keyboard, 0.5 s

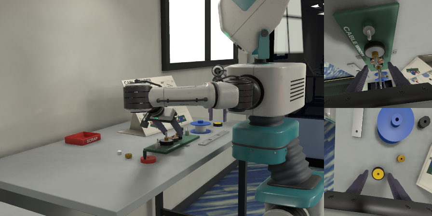R 294 355 1882, 0 100 -1, -86 0 51, 68. L 40 341 1509, 38 68 63, -86 0 52, 68. Base. Camera 394, 0 15 99, 100 2 0

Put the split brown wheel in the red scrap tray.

R> f4 w3
